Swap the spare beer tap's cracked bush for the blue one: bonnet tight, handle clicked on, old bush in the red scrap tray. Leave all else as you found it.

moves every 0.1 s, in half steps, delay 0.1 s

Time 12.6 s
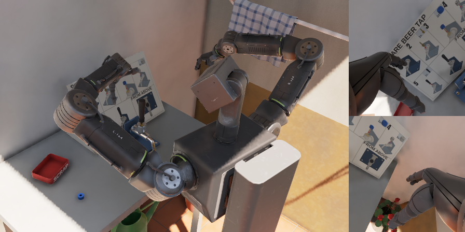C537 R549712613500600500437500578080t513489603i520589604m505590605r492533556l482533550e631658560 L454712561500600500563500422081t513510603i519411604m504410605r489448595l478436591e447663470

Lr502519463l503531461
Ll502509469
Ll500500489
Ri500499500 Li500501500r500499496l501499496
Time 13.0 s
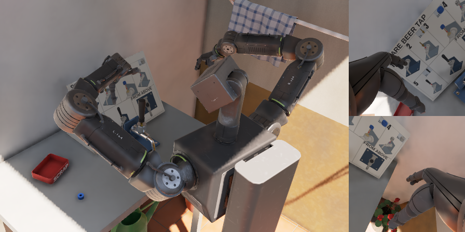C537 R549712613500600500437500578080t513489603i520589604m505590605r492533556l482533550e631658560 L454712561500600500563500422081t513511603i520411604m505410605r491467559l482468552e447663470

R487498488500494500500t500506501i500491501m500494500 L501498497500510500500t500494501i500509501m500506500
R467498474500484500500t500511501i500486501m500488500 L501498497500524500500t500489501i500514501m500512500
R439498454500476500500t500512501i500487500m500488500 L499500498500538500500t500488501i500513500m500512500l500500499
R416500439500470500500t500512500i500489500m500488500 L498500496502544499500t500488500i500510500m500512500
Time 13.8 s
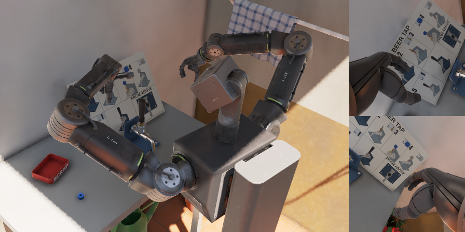C537 R528712598501600500420501560049t513508605i520569605m505571605r492533556l482533550e617653563 L454712561500600500529500404051t513493605i520430605m505428605r492466556l482467550e441670466

R392500422499468503500t500502500i500499500m500498500r500500499l500499500e427516546 L502498499500548500500t500498500i500501500m500501500r500500499l500501500
R394500423498470501500t500506500i500497500m500496500r500500499l500499500e425526551 L500498500502546499500m500501500r500500501l500500501
R394500423499470503500t500497500i500502500m500499500r500500501l500500501e419532552 L499498498502546499500i500497500r500500501l500500501
R393498424499470503500e413538550 L501500497502546499500
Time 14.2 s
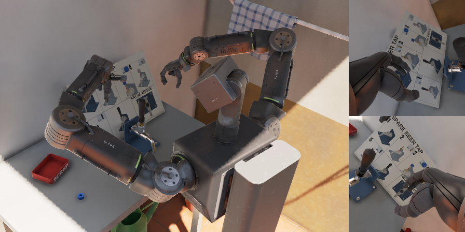C537 R510712586501600500411501545041t513513605i520567605m505567605r492534555l482532550e604655571 L454712562500600500502500400046t513490605i520432605m505431605r492466556l482467550e439674465

R395498425499468503500m500501500e407532538 L501500497500540500500
R401498429499468503500e406520523 L501500497500530500500
R412498437499474503500e414524521 L501498497500518500500
R426500446499482503500e423554534
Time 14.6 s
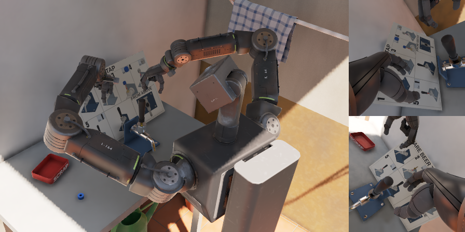C537 R492712574501600501404501528045t513510605i520569605m505568605r492534556l482533550e589659576 L454712562500600500482500402047t513491605i520431605m505431605r492466556l482467550e438678466

R450500463499490503500e444568539
R475500481e468554530
hold
R501498497
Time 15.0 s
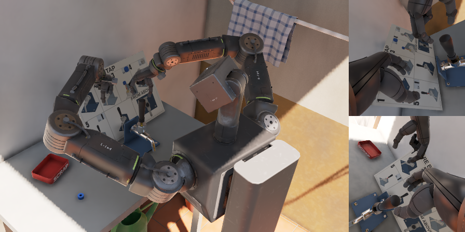C537 R486712570500600500403500524045t513510605i520569605m505568605r492534556l482533550e582667580 L454712562500600500481500402047t513491605i520431605m505431605r492466556l482467550e438678465

hold
hold
hold
hold
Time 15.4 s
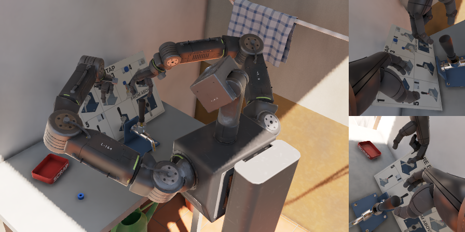C537 R486712569500600500403500524045t513510605i520569605m505568605r492534556l482533550e582668581 L454712561500600500481500402047t513491605i520431605m505431605r492466556l482467550e438678465

L504498498
R504498498
hold
hold
hold
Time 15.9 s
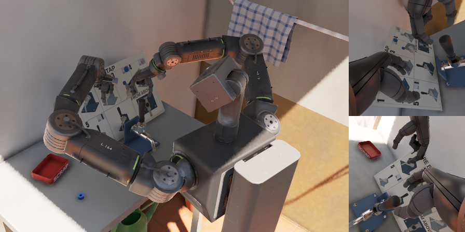C537 R486712569500600500403500524045t513510605i520569605m505568605r492534556l482533550e582668581 L454712561500600500481500402047t513491605i520431605m505431605r492466556l482467550e438678465

R503518496t500503500i500497500m500497500
R504538496t500505500r500500499
R506554495t501516497i500492499m500492498r500500498l501500498
R505558497t500503500i500498500m500498500r500500499l501500500
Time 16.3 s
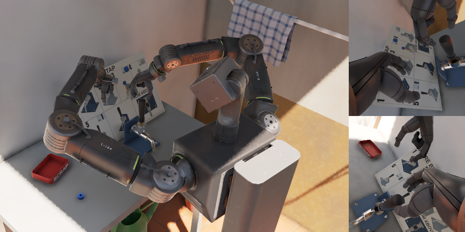C537 R486717569500600500403500524035t513517604i520565605m505564605r492534555l482533550e582669581 L454712561500600500481500402047t513491605i520431605m505431605r492466556l482467550e438678465

R504556498t500497500m500501500r500500501
R502550499t499493501m500503501r500500501l500500501
R501534497i500501500
hold
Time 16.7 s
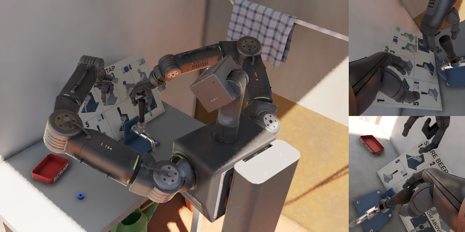C537 R486726569500600500403500524038t513514604i520564605m505565605r492534556l482533550e582671582 L454712561500600500481500402047t513491605i520431605m505431605r492466556l482467550e438678465

hold
hold
hold
Rt500506500i500495500m500495500
hold
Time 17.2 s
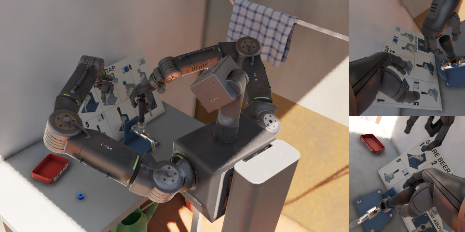C537 R486727569500600500403500524036t512515605i520564605m505564605r492534556l482533550e581671582 L454712561500600500481500402047t513491605i520431605m505431605r492466556l482467550e438678465

Ri500495500m500495500
Rt500505500i500495500m500495500
Rt500504500i500495500m500495500
Rt500499500i500495500m500495500
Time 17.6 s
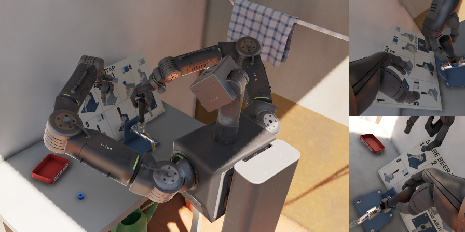C537 R486727569500600500403500524024t512520605i520557605m505557605r492534556l482533550e581671582 L454712561500600500481500402047t513491605i520431605m505431605r492466556l482467550e438678465

Rt500499500i500495500m500495500
Rt501508498i500497499m500497498
Rt502523493i499492497m500492496r500500498l500500498
Rt504534486i498487495m499487493
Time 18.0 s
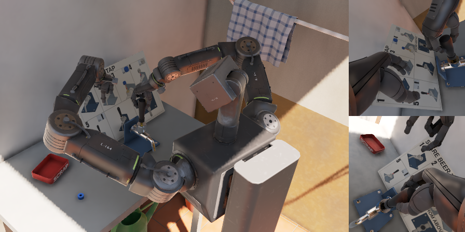C537 R486727569500600500403500524021t512521604i520554605m505555605r492534555l482533550e581671582 L454712561500600500481500402047t513491605i520431605m505431605r492466556l482467550e438678465

Rt504535484i497485494m499485493r500500497l501500498
R502496499i497484494m499484493l501501498
R502492499t505533485r500500498
R502488499i498483494r500500498l500500498e499506503
R502484499r500500498l500500498e498504501
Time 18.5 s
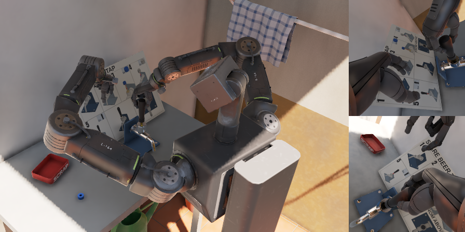C537 R486727569500600500403500524019t512523604i519555605m503554605r492534552l483534547e582672583 L454712561500600500481500402047t513491605i520431605m505431605r492466556l482467550e438678465

R502482499
R502486499t504533485r500500498l500500498
R502488499
hold
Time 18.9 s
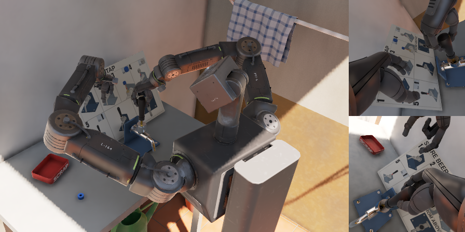C537 R486724569500600500403500524019t513523604i520555605m503554605r492534550l482533545e582671582 L454712561500600500481500402047t513491605i520431605m505431605r492466556l482467550e438678465

Ri498482493r500501498l500501499
hold
hold
R504470500t501517495i497491498m501492497
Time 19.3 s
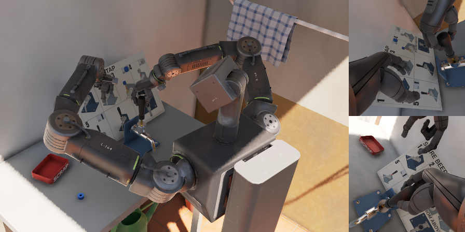C537 R486724569500600500403500524018t513524604i521555605m503554605r492534548l482534543e582671582 L454712561500600500481500402047t513491605i520431605m505431605r492466556l482467550e438678465

R510442506t500499500i499500500m500500501r500499501l500499500 L504500498500502500500
R530420528i499500500m499500500 L516508501500516500500
R553420552t500501500 L529516504500530500500
R573438575m500499499e576498500 L542528508500542500500e501522529
